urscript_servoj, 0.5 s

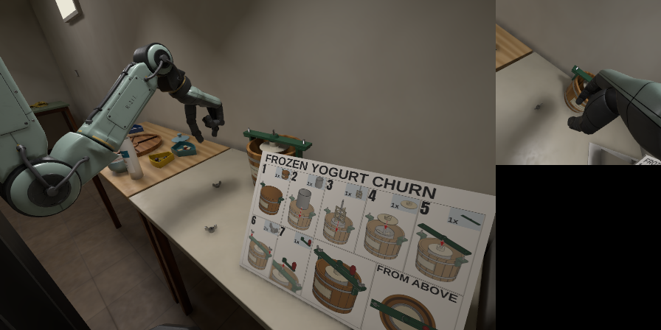R joints -33 -6 132 -5 -89 8, 431 231 263, 0 1 -100, 92 39 0, 20, tips 20 29 149, 20 84 150, 8 53 90, -13 49 80. Torso joints 816. Base. Camera 303 -475 505, 30 84 -46, 92 -38 -10
servoj([-0.5786, -0.0987, 2.2997, -0.0932, -1.5602, 0.1471])
rq_move(210)
set_thumb([0.020, 0.029, 0.149])
set_index([0.020, 0.084, 0.150])
set_middle([0.008, 0.053, 0.090])
set_ring([-0.013, 0.049, 0.080])
set_torso([0.816])
set_base([0.000, 0.000, 0.0000])

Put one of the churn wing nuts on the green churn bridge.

servoj([-0.5378, -0.1056, 2.1037, 0.1109, -1.3337, -0.1463])
set_index([0.020, 0.084, 0.149])
set_middle([0.007, 0.053, 0.089])
set_ring([-0.013, 0.049, 0.081])
